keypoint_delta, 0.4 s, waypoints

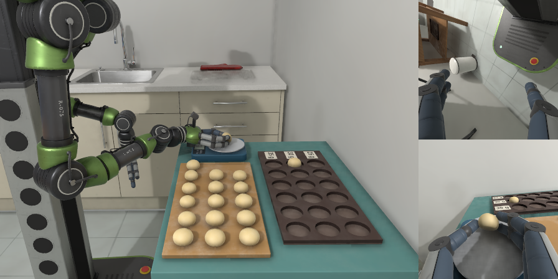R 47 442 1104, 99 12 -1, -1 0 -100, 28, tips 0 -23 145, 12 22 146, -12 22 146. L -309 638 1163, 20 76 -62, -24 65 72, 126, tips 0 75 145, 12 -74 147, -12 -74 147. Base. Camera 1351, -1 38 93, 100 2 0

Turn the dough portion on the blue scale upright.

R500500500499500504499500495t500497500i500503500m500503500 L500500500500500500501500500 B500500500
